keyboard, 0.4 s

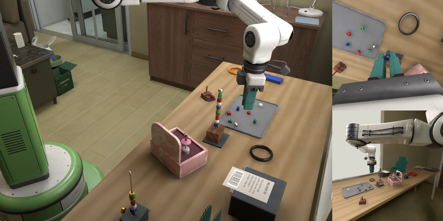R 267 511 792, 0 100 0, -1 0 -100, 15. Base. Camera 1413, 0 56 83, 100 0 0

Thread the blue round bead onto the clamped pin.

> a59 r35 s70 x4
